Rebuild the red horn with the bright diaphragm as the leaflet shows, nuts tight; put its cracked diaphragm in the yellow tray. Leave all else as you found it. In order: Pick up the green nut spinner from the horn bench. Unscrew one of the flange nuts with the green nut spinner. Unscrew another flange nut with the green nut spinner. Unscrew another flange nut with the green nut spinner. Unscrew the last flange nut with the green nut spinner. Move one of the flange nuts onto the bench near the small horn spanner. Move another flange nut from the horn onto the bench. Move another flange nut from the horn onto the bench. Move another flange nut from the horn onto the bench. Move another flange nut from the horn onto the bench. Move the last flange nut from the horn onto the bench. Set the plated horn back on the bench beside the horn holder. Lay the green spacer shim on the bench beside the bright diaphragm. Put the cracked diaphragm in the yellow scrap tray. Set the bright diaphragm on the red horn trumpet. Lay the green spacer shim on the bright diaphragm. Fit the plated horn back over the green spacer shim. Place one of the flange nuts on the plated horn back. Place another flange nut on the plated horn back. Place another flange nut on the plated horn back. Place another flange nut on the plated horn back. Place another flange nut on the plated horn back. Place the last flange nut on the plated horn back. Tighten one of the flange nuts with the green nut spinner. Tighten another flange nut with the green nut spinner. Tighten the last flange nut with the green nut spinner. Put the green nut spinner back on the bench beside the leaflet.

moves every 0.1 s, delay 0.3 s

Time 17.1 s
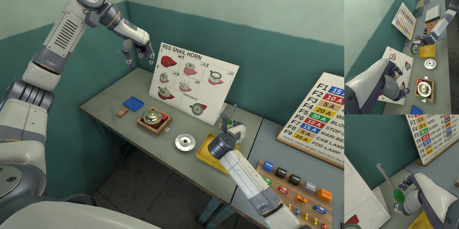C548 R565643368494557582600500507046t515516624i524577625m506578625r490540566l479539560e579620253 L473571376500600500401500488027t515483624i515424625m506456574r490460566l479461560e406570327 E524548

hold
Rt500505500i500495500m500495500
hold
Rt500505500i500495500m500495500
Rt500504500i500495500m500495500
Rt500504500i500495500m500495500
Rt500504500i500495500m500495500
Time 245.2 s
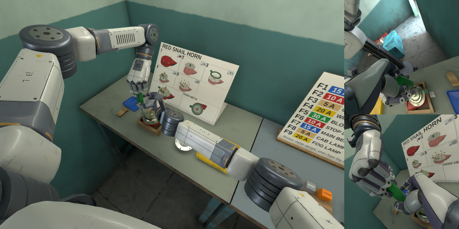C547 R466617380412531536538500593023t514521624i515573625m507544574r490540566l479539559e559595284 L465606380500600500529500596011t515472624i516437625m506456566r490460559l479460553e429543341 E524548

L501500500500444499500i501512496m500499499r499499499l500499499
L500501500500445499500e454499477
L500501500500445500500
L501500500500444500500
L501500501501444499500
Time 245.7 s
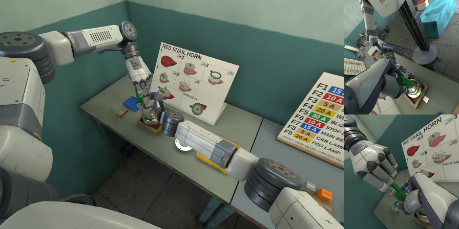C548 R466617380412531536538500593023t514521624i515573625m507544574r490540566l479539560e559595284 L465606380499600500442500582011t515472624i516437625m506456563r490459557l478459551e414545335 E524548

L500501501501445499500e463497469
L500500500501450499500
L501500500501456499500
L501501500501460500500
L501501501500461500500
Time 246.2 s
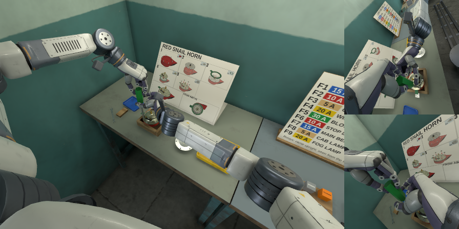C548 R466617380412531536538500593023t514521624i515573625m507544574r490540566l479539560e559595284 L466606381499600499400499498011t515472624i515437625m506455562r490458556l478458551e393544321 E524548

L501501501500462500500
L500501501500463500500
L499500501500461500500e501504502
L499500502501459500500
L500501502501455500500
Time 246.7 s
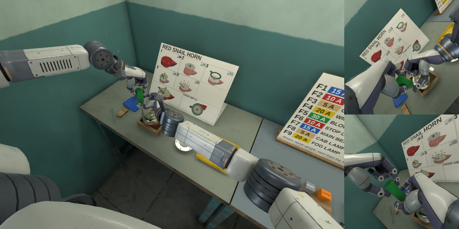C547 R466617380412531536538500593023t514521624i515573625m507544574r490540566l479539560e558596284 L466607381500600500427499432011t515472624i515437625m506455562r490458556l478458551e386543313 E524548

L500500502500451500500e523493523
L499500501500446500500
L499500501500444501500e538490532
L499500501500444501500
L499500501500445501500e544492529
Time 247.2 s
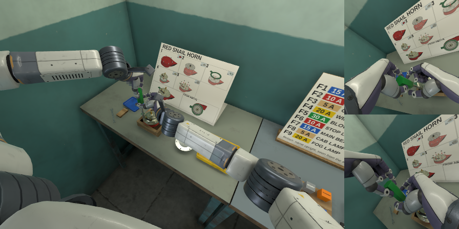C547 R466617380412531536538500593023t514521624i515573625m507544574r490540566l479539560e559596284 L466607381500600500493500400011t515472624i515437625m506455562r490458556l478458551e391543318 E524548

L499500500500445501500
L499500499499444501500t503486497r500499500
L499501499499444500500e539499518
L499501498499444500500e539486514
L500500499499456501500e532483509
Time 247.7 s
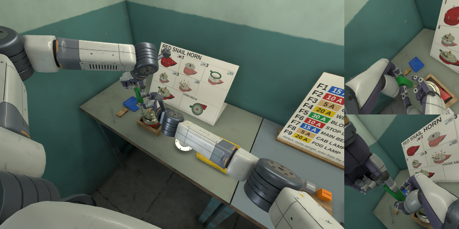C548 R466617380412531536538500593023t514521624i515573625m507544574r490540566l479539560e559596284 L465606381501600501579500438011t515472624i515437625m506455562r490458556l478458551e410540333 E524548

L500500500499476501500
L500500500
hold
Lt501487496
Rt501505500i500495500 Lt501490498i502509498
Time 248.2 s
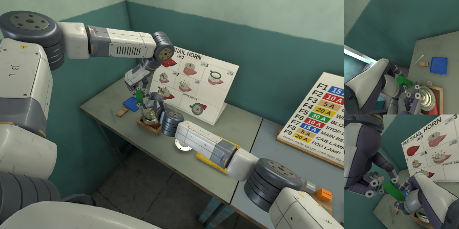C548 R466617380412531536538500593023t514521624i515573625m507544574r490540566l479539560e558596284 L464606381500600500599500513011t516472625i515436625m506455562r490457556l478458551e426536339 E524548

R501500500 Lt500497499i500503499
Rt500505500i500495500 Lt500501500i500499500
Rt500504500i500495500 Lt500503500i500497500
Rt500504500i500495500 Lt500505500i500495500
Rt500499500i500495500 Lt500508500i500491500m500501505r500501502l500502504
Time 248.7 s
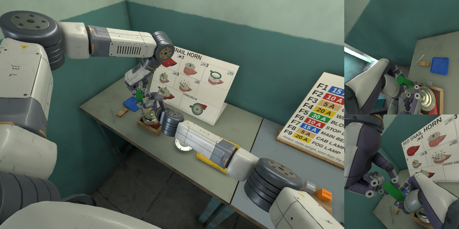C548 R466617380412531536538500593017t515524624i515569625m507544574r490540566l479539560e559595284 L464606381500600500599500514012t516472624i515436625m506455562r490457556l478458551e426536339 E524548

Rt500502499i500497499 Lt500506500i500493500m500501506r500502506l500501503
Rt500507498i501493498m500500499r500500499l500500499 Lt500503500m500499507r500501504l501502506
Rt501514497i502490497m500500497r500500497l501500497 Lm500500506
Rt501514497i502489497 Lm500500505r500500502l500500503
Ri502488497m500500497r500500497l501501497 Lt500499500m500501504l500500502
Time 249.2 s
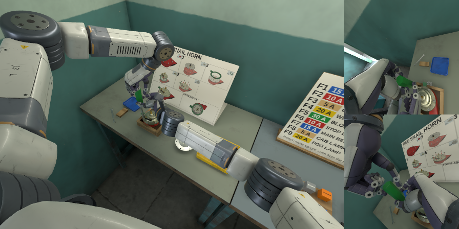C548 R466617380412531536538500593013t515526625i515565626m507544574r490540566l479539560e559596284 L464606381500600500599500514022t515479625i515428625m506456565r490458558l478460553e426536339 E524548

Rm500500497r500500497l501501497 Lr500500502
Rm500500497r500500497 L500500500501502500500r500500502
Ri501487496m500500497r500500497l500500498 L500500500501510500500r500500502l501500501
L500500500500520500500r500500502l501500501
Rm500500497r500501497l500500498 L500500500500535500500e483493493
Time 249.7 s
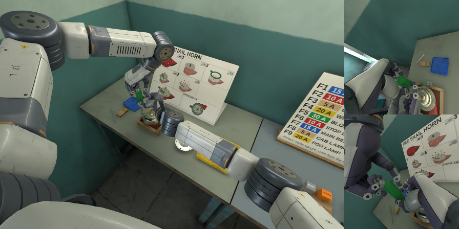C548 R466617380412531536538500593011t515528624i516564626m507544570r490540562l479540555e559596284 L464606381500600500599500514024t515480624i515426625m506457574r490459563l478461558e426536339 E524548

L500500500500548500500r500501501
Ri502488496m500500497l500501498 L500500499500553500500r500501501
Rr499501498 L500500499500554500500e460497480
L501500500500555500500
Rm500501499r499501499l500501499 L502500500499555500500
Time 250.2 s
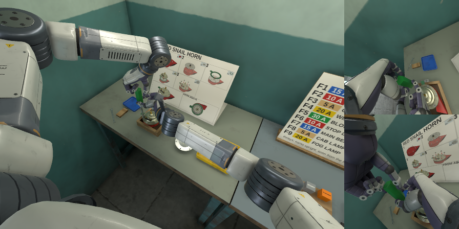C548 R466617380412531536538500593011t515528624i515564625m507544566r490541558l479540552e559596284 L464607381500600500594500467024t515480624i515426625m506457574r490459565l479461559e419534336 E524548

L501500499499555500500
L500500499500554499500
L500500500500552499500
L500500501500549499500
L500500501500545499500
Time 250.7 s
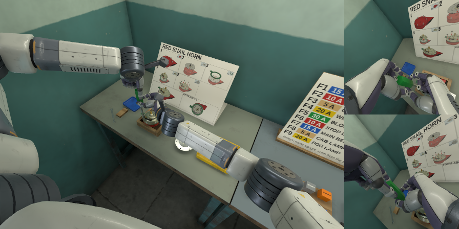C548 R466617380412531536538500593011t515528624i515564625m507545563r490542556l478541551e559596284 L465606381499600499526499403024t515480624i515426625m506457574r490460566l479461559e398536324 E524548

L500500501500540499500
L500500501500537499500
L500500501500537499500
L499500500500537500500
L500500500500537500500
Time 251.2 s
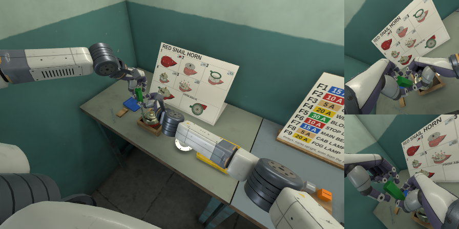C548 R466617380412531536538500593011t515528624i515564625m507545563r490542556l478542551e559596284 L465607380499600500445499417024t515480624i515426625m506457574r490460566l479461559e386542313 E524548

L500500500500540500500
L501500500500543500500
L500500500500547500500
L500500500500551500500e532501529
L500500500500554499500
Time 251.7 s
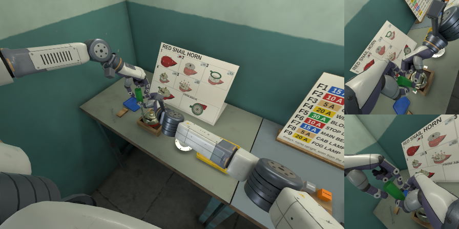C547 R466617380412531536538500593011t515528624i515564625m507545563r490542556l478542551e559596284 L465607380499600500405499468024t515480624i515426625m506457574r490460566l479461559e388543316 E524548

L501499500500555500500e544498531
L501500499499555501500
L500500499500555501500
L499501499500555501500e545499521
L499500500500555501500
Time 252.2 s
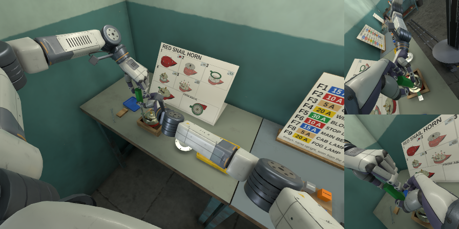C548 R466617380412531536538500593011t515528624i515564625m507545563r490542556l478542551e559596284 L465607380501600500416500555024t515480624i515426625m506457574r490460566l479461559e405544330 E524548

L499499501500556501500
L499500501500556501500e528495508
L499500501501547501500
L499500500501528502500
hold
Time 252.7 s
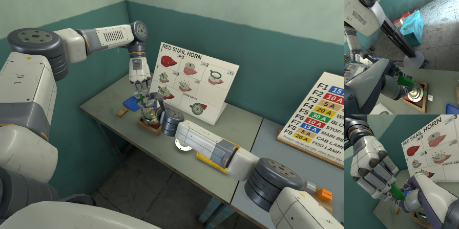C548 R466617380412531536538500593011t515528624i515564625m507545563r490542556l478542551e559595284 L465606380501600500498500600024t515480624i515426625m506457574r490460566l479461559e425544340 E524548

L499500501
hold
Rt501511497i501490497r500501500 Lt500496500i500504500
Rt501505499i501496499 Lt500495500i500505500
Rt500499500i500501500r500499500 Lt500495500i500505500
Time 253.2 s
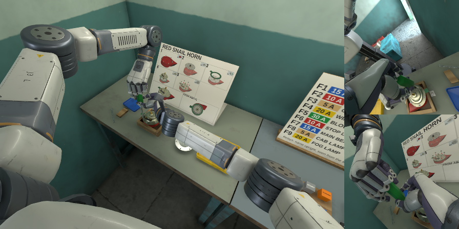C547 R466617380412531536538500593011t515528624i515564625m507545563r490542556l478542551e559596284 L465607380500600500541500591024t515480624i515426625m506457574r490460566l479461559e430543341 E524548

Rt500497500i500502500r500499500 Lt500496500i500505500
Rt500495500i500504500 Lt500496500i500505500
Rt500493500i500507500m500499504r500500503l501498502 Lt500496500i500505500
Rt500495500m500498507r500499503l501498505 Lt500495500i500505500
Rt500498500m499498507r500499507l500499504 Lt500498499i500503499
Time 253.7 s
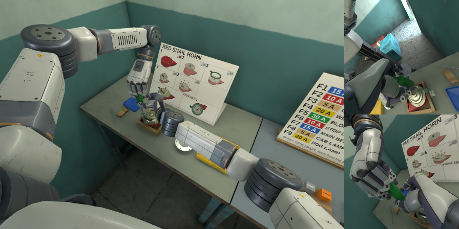C548 R466617380412531536538500593014t515526624i515566625m507545563r490542556l478542551e559596284 L465607380500600500541500591016t516475625i515431626m506457574r490460566l479461559e430543341 E524548

Rm499500506l500499503 Lt500493498i501507498m500500498r500500499l500500499
Rm500501504r500500504 Lt501489496i502512496m500500497r500500497l500500497
Rm500500502r500500502l500500502 Lt501487496i502512496m500500497l501500497
Rm500500502r500500502l501500502 Lt501487497i502513497m500500497r500500497
Rr500500502 Li501512497m500500497r500500497l501499498
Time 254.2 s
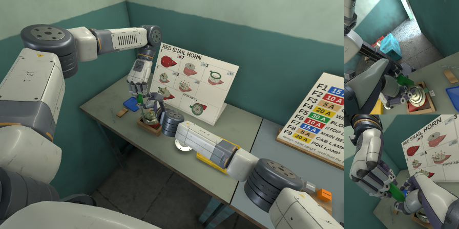C548 R466617380412531536538500593022t515521624i515573625m506543571r490540563l478540555e559596284 L465607380500600500541500591012t515472624i515435625m506457574r490460566l479461559e430543341 E524548

Rl501500502 Lm500500497l500500498
Lm500500497r500500497l500500498
Rl500500502 L500500500500492500500m500500497r500499497l500500498
Rl500500501 L501500500500482500500e497501499
L501500500500467499500m500500497r500499498l500499498
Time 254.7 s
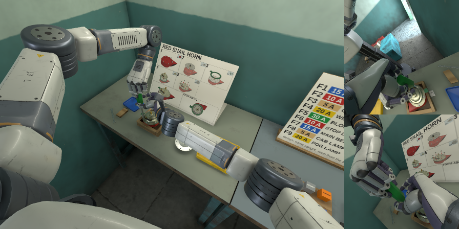C548 R466617380412531536538500593022t515521624i515573625m506543574r490540566l479539558e559596284 L465607380500600500541500591010t515471624i515436625m507456569r490460561l479460555e430543341 E524548

L501500500500454499500
L500500501500447500500e473504492
L500500501500445500500m500499498r500499499l500499499
L501500501500445500500e459498482
L500500501500445499500
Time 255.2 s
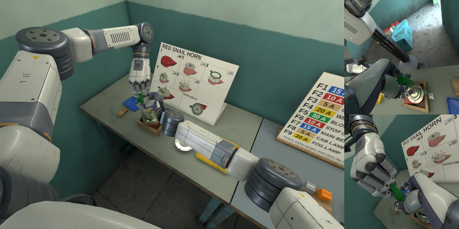C548 R466617380412531536538500593022t515521624i515573625m506543574r490540566l479539559e559596284 L465606380500600500509500600010t515471624i515436625m507456565r490459558l479460553e426544340 E524548

L500500501501445499500r499499499
L500500501501444499500e452498469
L499500500501445499500
L499500500500445500500
L500500500500450500500
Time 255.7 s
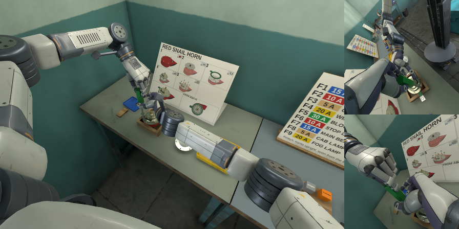C548 R466617380412531536538500593022t515521624i515573625m506543574r490540566l479539559e559596284 L466606381499600500417499555011t515471624i515436625m507455563r490458557l478459551e406545331 E524548

L500500500501455499500e478497478
L500500500501459499500
L499500500500461500500
L499501500500463500500
R500500501 L500501500500462500500e496504496
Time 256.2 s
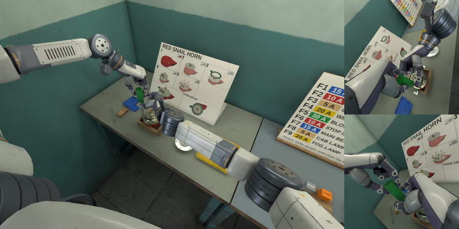C547 R466617380412531536538500593022t515521624i515573625m506543574r490540566l479539559e559596284 L465606382499600500405499468011t515471624i515436625m507455563r489458556l478459551e389543317 E524548

L500500500500461500500
L499500501501460500500
L498500501501456500500
L499500500500450500500
L499500500500446500500e529491528
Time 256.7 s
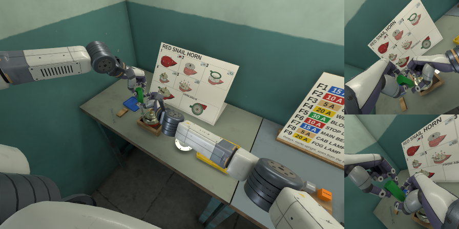C547 R466617380412531536538500593022t515521624i515573625m506543574r490540566l479539559e559595284 L465606381500600499446499416011t515471624i515436625m507455563r489458556l478459551e386544313 E524548

L500500500500444501500
L499500500500444501500e544488533
L500500499500445501500
L500500499500444501500
L500500499499444500500
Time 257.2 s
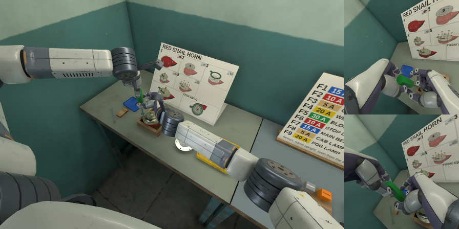C547 R466617380412531536538500593022t515521624i515573625m506543574r490540566l479539559e559596284 L464607381501600500531500405011t515471624i515436625m507455563r489458556l478459551e397541324 E524548

L500500498499445500500e541496519
L501501498499445500500e540487515
L502500499499455501500e533485510
L501499499499475501500
L500500500500492500500
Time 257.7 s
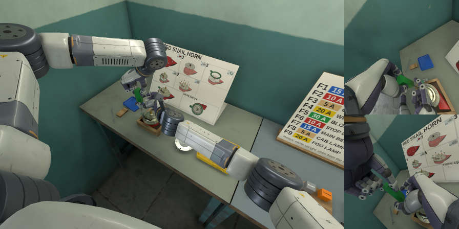C548 R466617380412531536538500593022t515521624i515573625m506543574r490540566l479539559e559595284 L464606380501600500596499472011t515471624i515436625m507455563r489458556l478459551e417539336 E524548

L499500500
hold
Rt500505500i500496500 Lt502490497i502510497
Ri500495500 Lt501496499i501504499
Rt500505500i500495500 Lt500501500i500499500
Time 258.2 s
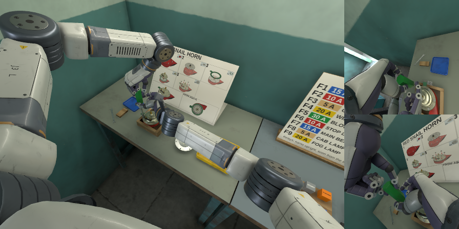C548 R466617380412531536538500593022t515521624i515573625m506543574r490540566l479539559e559596284 L465607380500600500599500514011t515471624i515436625m507455563r489458556l478459551e426536339 E524548

Rt500504500i500495500 Lt500503500i500497500
Rt500499500i500495500 Lt500505500i500495500
Ri500495500 Lt500508500i500491500m500501505r500501504l500501503
Ri500495500 Lt500506500i500494500m500501506
Ri500495500 Lt500503500m500500506r501503504l501503504
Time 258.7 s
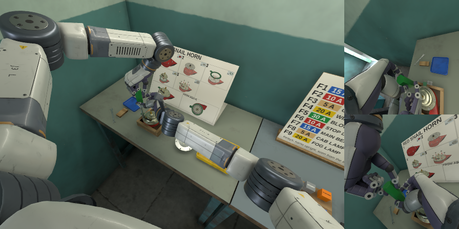C548 R466617380412531536538500593015t515526624i515568625m506543574r490540566l479539559e559596284 L465606380500600500599500514014t515474624i515434626m507455563r489458556l478459551e425536339 E524548

Rt500501500i500498500 Lm500500506r500501505l501501504
Rt501507499i501495499m500500499 Lm500500505l501501504
Rt501512498i501491497m500500497r500500497l500500498 Lm500500504r500499503l500499503
Rt501515497i502488496l501500497 Lr500500502l500500502
Rm500500497r500500497 Lr500500502
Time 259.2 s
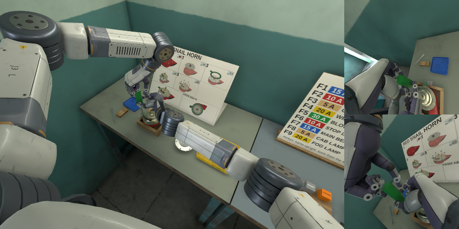C548 R466617380412531536538500593014t515523625i515562626m506543574r490540566l479539559e559596284 L465606380500600500599500514024t515480624i515426625m507456570r490460562l478461556e425536339 E524548

Rt501515497i502487496m500500497r500500497l501501497
Rm500500497r500500497 L500500500500501500500
Rm500500497r500500497l500500498 L500500500500509500500
Rt501514496m500500497r500500497l500500498 L500500500500519500500e492493496
L500500501500534500500
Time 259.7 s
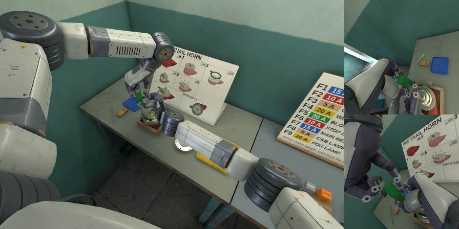C548 R466617380412531536538500593012t515526625i516562626m506544570r490540562l479539556e559596284 L465606380500600500599500514024t515480624i515426625m507456574r490460566l478461559e425536339 E524548

Rm500500497r500501497l500501498 L500500501500546500500
R500500499 L500500500500553500500e467494485
L500500500500554500500
Rm500501498r500501499l500501499 L501500500500555500500
L501500500500555500500e453514473
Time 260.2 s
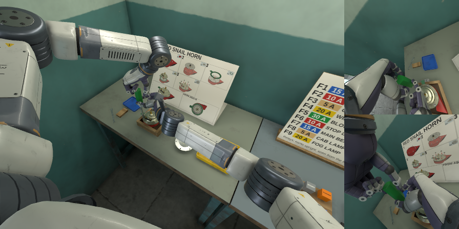C548 R466617380412531536538500593011t515526624i515562626m507544566r490540558l479540553e558595284 L465606380500600500595500469024t515480624i515426625m507456574r490460566l478461559e419533336 E524548

L501500501500555499500
Rr499501499 L500500501500554499500
L500500500500553499500
L500500500500549500500
L500500501500545499500
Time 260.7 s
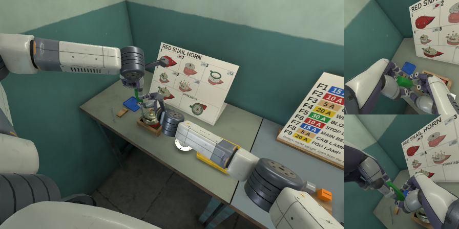C547 R466617380412531536538500593012t515526624i515562626m507545563r490542556l478541551e559596284 L465606381500600499528500404024t515480624i515426625m507456574r490460566l478461559e398537324 E524548

L500500501500541499500e489503488
L499500501500537499500
L500500501500536499500
L499500501500537500500
L500500500500537500500
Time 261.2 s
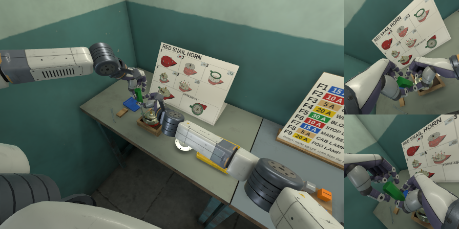C548 R466617380412531536538500593012t515526624i515562626m507545563r490542556l478542551e559596284 L465607380499600500446499416024t515480624i515426625m507456574r490460566l478461559e386542313 E524548

L501500500500539500500
L501500500500542499500
L500500500500545499500
L500500499500549500500e529499526
L500500499500553500500
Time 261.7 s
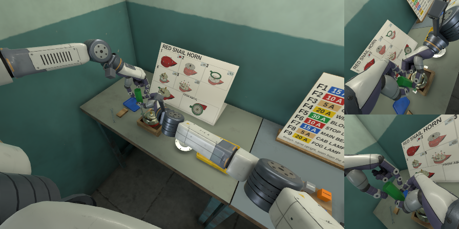C548 R466617380412531536538500593012t515526624i515562626m507545563r490542556l478542551e559596284 L465607380499600500409499459024t515480624i515426625m507456574r490460566l478461559e388543316 E524548

L501500500500555500500
L500501500500555500500e546503530
L500500500500555501500
L499500500500556501500e547498522
L500500500500556501500
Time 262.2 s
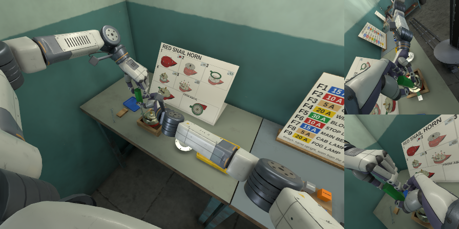C547 R466617380412531536538500593012t515526624i515562626m507545563r490542556l478542551e559596284 L465607380500600500414500551024t515480624i515426625m507456574r490460566l478461559e404544329 E524548

L499500500500555501500
L499500500501555502500e530495510
L499500501501551502500
L499499501500532501500
L499500500500512501500
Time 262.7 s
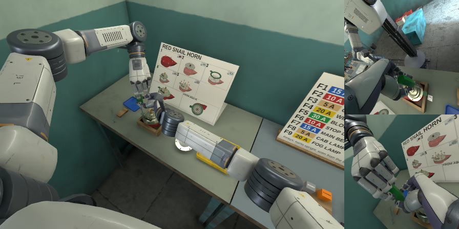C548 R466617380412531536538500593012t515526624i515562626m507545563r490542556l478542551e559596284 L465606380501600500494500600024t515480624i515426625m507456574r490460566l478461559e425544339 E524548

hold
L499500501
hold
Rt501513497r500501500 Lt500499500i500501500
Rt500506499i501494498 Lt500495500i500505500
